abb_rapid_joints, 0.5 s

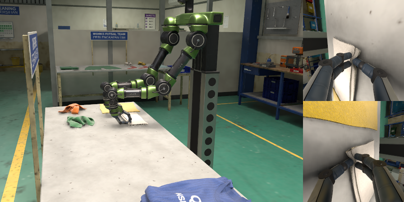R joints -7 25 66 -1 -96 -171, 507 -158 823, -70 0 -71, -71 5 70, 1, tips 0 -8 144, 12 10 148, -12 9 147. L joints -15 28 61 1 -94 -165, 507 76 822, -70 1 -71, 71 -1 -70, 1, tips 0 6 144, 12 -12 147, -12 -11 147. Torso joints 646. Base. Camera 996 1951 1441, -32 -92 -23, -94 33 1
T_ROB_R: MoveAbsJ [-7.2,25.0,66.1,-1.3,-96.0,-170.6], vmax, fine, tool0;
T_ROB_R: g_MoveTo 0.9;
T_ROB_R: Set_thumb [0.0,-8.3,144.1];
T_ROB_R: Set_index [11.5,10.1,147.5];
T_ROB_R: Set_middle [-11.5,9.4,146.8];
T_ROB_L: MoveAbsJ [-15.3,28.1,61.2,1.3,-93.7,-165.4], vmax, fine, tool0;
T_ROB_L: g_MoveTo 0.6;
T_ROB_L: Set_thumb [0.0,6.1,144.2];
T_ROB_L: Set_index [11.5,-12.1,146.8];
T_ROB_L: Set_middle [-11.5,-11.1,146.8];
Set_torso [645.8];
Set_base [0.0,0.0,0.0];

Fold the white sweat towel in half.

T_ROB_R: MoveAbsJ [-7.3,24.1,68.3,-1.3,-97.3,-170.6], vmax, fine, tool0;
T_ROB_R: g_MoveTo 25.5;
T_ROB_R: Set_thumb [0.0,-23.5,145.8];
T_ROB_R: Set_index [11.5,21.4,146.6];
T_ROB_R: Set_middle [-11.5,21.9,146.7];
T_ROB_L: MoveAbsJ [-15.3,27.1,63.5,1.3,-95.1,-165.3], vmax, fine, tool0;
T_ROB_L: g_MoveTo 25.4;
T_ROB_L: Set_thumb [0.0,23.7,145.8];
T_ROB_L: Set_index [11.5,-21.4,146.6];
T_ROB_L: Set_middle [-11.5,-21.8,146.6];
